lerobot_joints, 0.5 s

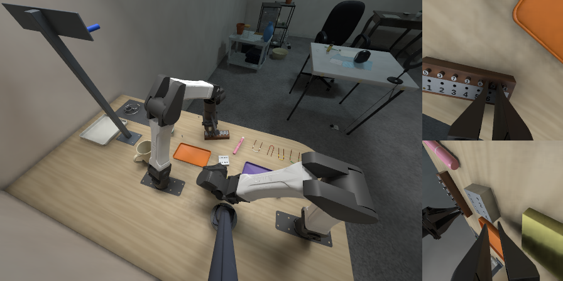R joints 89 17 128 -5 133 -35, 203 69 27, 69 45 -57, -60 -8 -80, 16. L joints 19 24 95 63 90 41, 366 166 38, -2 1 -100, -39 92 1, 14. Camera -90 22 636, 56 17 -81, 30 -96 0
{"right_j1.pos": 88.6, "right_j2.pos": 16.8, "right_j3.pos": 128.5, "right_j4.pos": -4.6, "right_j5.pos": 132.8, "right_j6.pos": -35.4, "right_grip.pos": 21, "left_j1.pos": 18.7, "left_j2.pos": 24.0, "left_j3.pos": 94.7, "left_j4.pos": 62.5, "left_j5.pos": 90.0, "left_j6.pos": 41.4, "left_grip.pos": 18}

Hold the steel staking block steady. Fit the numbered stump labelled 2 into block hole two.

{"right_j1.pos": 88.2, "right_j2.pos": 18.3, "right_j3.pos": 128.9, "right_j4.pos": -6.9, "right_j5.pos": 133.2, "right_j6.pos": -35.9, "right_grip.pos": 18, "left_j1.pos": 18.6, "left_j2.pos": 24.1, "left_j3.pos": 94.7, "left_j4.pos": 62.5, "left_j5.pos": 90.0, "left_j6.pos": 41.4, "left_grip.pos": 0}
